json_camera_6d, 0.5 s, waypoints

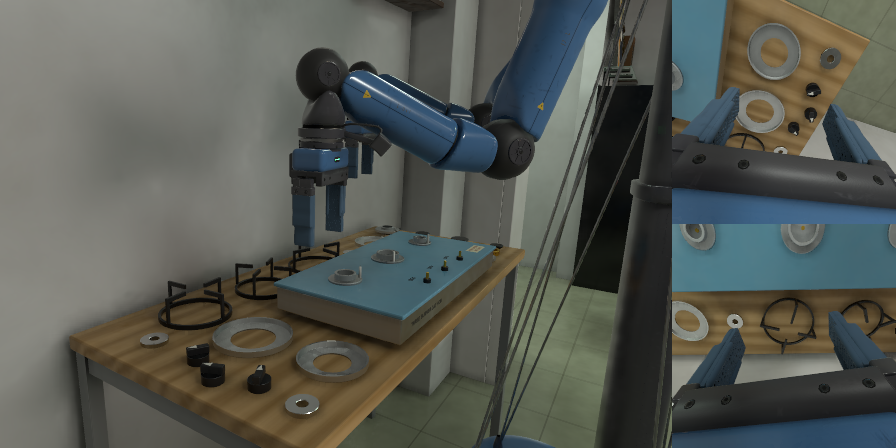R 59 -131 1176, -2 98 22, -40 19 -89, 94. L -24 9 714, -2 98 22, -40 19 -89, 94. Base. Camera 394, 2 -98 -22
{"right": {"position": [0.059, -0.131, 1.176], "rotation": [0.914, 0.103, -0.392, -0.405, 0.191, -0.894], "gripper": 0.094}, "left": {"position": [-0.024, 0.009, 0.714], "rotation": [0.914, 0.106, -0.391, -0.404, 0.189, -0.895], "gripper": 0.094}, "base": [0.000, 0.000, 0.000]}

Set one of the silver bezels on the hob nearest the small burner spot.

{"right": {"position": [0.060, -0.132, 1.177], "rotation": [0.914, 0.105, -0.391, -0.404, 0.189, -0.895], "gripper": 0.094}, "left": {"position": [-0.022, 0.008, 0.714], "rotation": [0.914, 0.107, -0.391, -0.404, 0.187, -0.895], "gripper": 0.094}, "base": [0.018, 0.017, 0.044]}
